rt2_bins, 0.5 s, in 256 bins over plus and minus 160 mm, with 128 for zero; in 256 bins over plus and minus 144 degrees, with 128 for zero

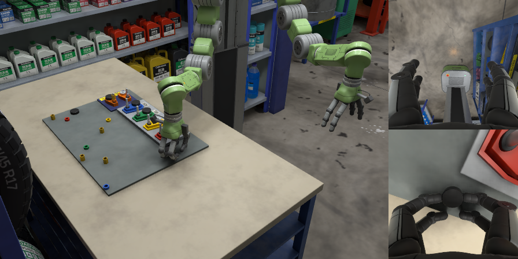R 381 -526 12, 0 -1 -100, -54 84 -1, 32, tips 18 -24 129, 18 23 129, -18 18 128, -18 -18 128. L 601 57 76, 0 0 -100, 0 -100 0, 126, tips 18 74 147, 18 -74 147, -18 -74 147, -18 74 147. Base. Camera 1335 -1005 826, -72 42 -55, 51 86 -1

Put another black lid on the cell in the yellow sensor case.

0 109 127 178 128 128 133 222 128 126 129 128 130 129 128 130 130 128 126 130 128 128 128 128 128 128 0 128 128 128 128 128 128 128 128 128 128 128 128 128 128 128
